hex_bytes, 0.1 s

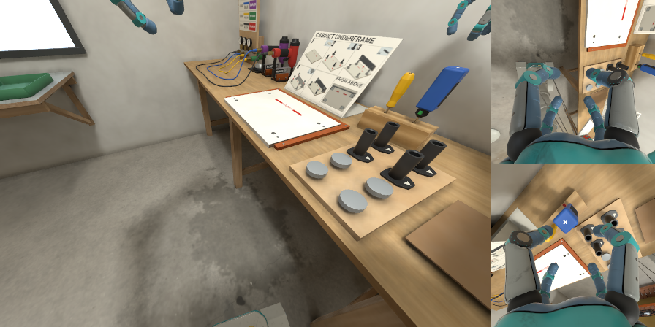R 511 24 455, 1 100 7, -83 4 -56, 78, tips 0 -46 123, 46 0 124, 0 46 123, -46 0 123. L -134 -2 352, 40 90 17, 30 -30 90, 56, tips 0 34 123, 34 0 123, 0 -35 123, -35 0 123. Base. Head -15 42. Camera 323, 0 67 74, 100 0 0

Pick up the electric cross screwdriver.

7FC7898587DF83088D61C8008008008008008008008008008008008008008008008008008008E2800800800800800800800800800800800800800800800800800
